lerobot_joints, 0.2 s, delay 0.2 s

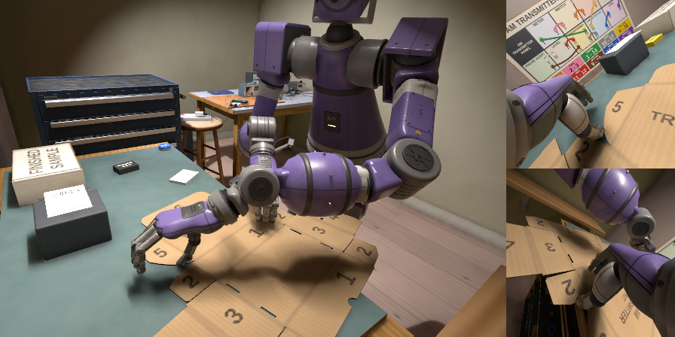R joints 28 15 -33 132 14 -71 2, 397 14 33, 19 16 -97, 75 62 25, 60, tips 19 8 124, 21 83 126, 4 83 125, -12 83 122. L joints 81 18 -65 72 36 -33 21, 667 -36 40, 30 -21 -93, -76 54 -37, 56, tips 19 -12 124, 21 -83 126, 4 -83 126, -12 -83 122. Torso joints 420. Base. Camera 917 334 419, -74 -53 -41, -60 80 5
{"right_j1.pos": 27.5, "right_j2.pos": 15.5, "right_j3.pos": -32.5, "right_j4.pos": 131.7, "right_j5.pos": 13.9, "right_j6.pos": -71.0, "right_j7.pos": 2.3, "right_grip.pos": 62, "right_thumb_x.pos": 19.5, "right_thumb_y.pos": 8.3, "right_thumb_z.pos": 124.4, "right_index_x.pos": 21.0, "right_index_y.pos": 82.7, "right_index_z.pos": 125.6, "right_middle_x.pos": 4.0, "right_middle_y.pos": 83.2, "right_middle_z.pos": 125.1, "right_ring_x.pos": -12.4, "right_ring_y.pos": 83.5, "right_ring_z.pos": 121.7, "left_j1.pos": 80.9, "left_j2.pos": 18.2, "left_j3.pos": -64.7, "left_j4.pos": 72.2, "left_j5.pos": 36.3, "left_j6.pos": -33.0, "left_j7.pos": 20.7, "left_grip.pos": 59, "left_thumb_x.pos": 19.3, "left_thumb_y.pos": -11.6, "left_thumb_z.pos": 124.2, "left_index_x.pos": 21.0, "left_index_y.pos": -82.8, "left_index_z.pos": 125.5, "left_middle_x.pos": 4.1, "left_middle_y.pos": -83.3, "left_middle_z.pos": 125.7, "left_ring_x.pos": -12.4, "left_ring_y.pos": -83.3, "left_ring_z.pos": 121.6, "t1.pos": 420.2, "forward.pos": 0.0, "left.pos": 0.0, "turn_left.pos": 0.0}

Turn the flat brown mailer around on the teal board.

{"right_j1.pos": 30.5, "right_j2.pos": 16.7, "right_j3.pos": -29.8, "right_j4.pos": 134.2, "right_j5.pos": 17.9, "right_j6.pos": -75.1, "right_j7.pos": 2.5, "right_grip.pos": 58, "right_thumb_x.pos": 15.6, "right_thumb_y.pos": 13.1, "right_thumb_z.pos": 124.4, "right_index_x.pos": 21.0, "right_index_y.pos": 82.9, "right_index_z.pos": 125.6, "right_middle_x.pos": 4.1, "right_middle_y.pos": 83.0, "right_middle_z.pos": 125.2, "right_ring_x.pos": -12.4, "right_ring_y.pos": 84.0, "right_ring_z.pos": 121.7, "left_j1.pos": 80.8, "left_j2.pos": 21.9, "left_j3.pos": -63.0, "left_j4.pos": 79.3, "left_j5.pos": 35.9, "left_j6.pos": -37.3, "left_j7.pos": 22.7, "left_grip.pos": 59, "left_thumb_x.pos": 16.4, "left_thumb_y.pos": -10.9, "left_thumb_z.pos": 124.9, "left_index_x.pos": 20.9, "left_index_y.pos": -82.9, "left_index_z.pos": 125.5, "left_middle_x.pos": 4.1, "left_middle_y.pos": -83.7, "left_middle_z.pos": 125.3, "left_ring_x.pos": -12.4, "left_ring_y.pos": -83.2, "left_ring_z.pos": 121.6, "t1.pos": 420.2, "forward.pos": 0.0, "left.pos": 0.1, "turn_left.pos": 0.0}
